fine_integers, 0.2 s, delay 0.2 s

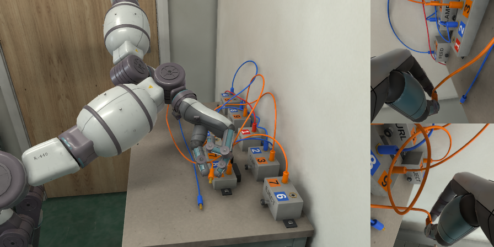R 695 -472 952, -25 -79 -56, 93 -35 8, 0, tips 21 44 153, 25 71 155, 9 55 80. L 668 9 953, 8 83 -56, -100 4 -9, 0, tips 20 -45 153, 24 -73 154, 9 -56 80. Camera 537 -1015 1372, 16 87 -47, 98 -19 -2
69491,-47183,95244,19540,12990,-9716,0,2113,4352,15286,2457,7140,15454,894,5526,7952,66844,854,95331,-16103,16022,7648,0,2042,-4490,15259,2443,-7315,15445,899,-5557,7980

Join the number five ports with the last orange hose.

70839,-42669,102288,21787,14107,-7551,0,2307,5652,14859,2639,5973,15043,892,5574,7883,70830,1084,102238,-19166,16559,6243,0,2166,-5463,15019,2535,-6499,15203,899,-5556,7905
